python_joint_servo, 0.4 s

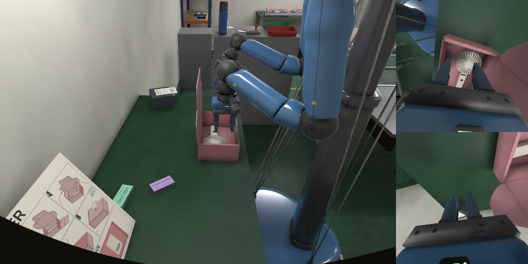R joints 0 -15 126 5 -88 -11, 421 -198 161, 40 8 -92, -21 98 0, 22. L joints -24 -18 126 0 -108 -44, 297 118 131, 1 -1 -100, 93 37 0, 50. Torso joints 761. Base. Camera 131 895 648, 27 -78 -56, -95 -33 -1
right.servo_j([0.002, -0.258, 2.197, 0.082, -1.532, -0.198])
right.gripper.move(0.022)
left.servo_j([-0.418, -0.314, 2.207, 0.006, -1.885, -0.773])
left.gripper.move(0.050)
torso.move(0.761)
base.move(0.000, 0.000, 0.000)

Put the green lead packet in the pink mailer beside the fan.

right.servo_j([0.001, -0.257, 2.197, 0.081, -1.532, -0.197])
left.servo_j([-0.014, -0.459, 2.241, -0.001, -1.779, -0.849])
left.gripper.move(0.053)
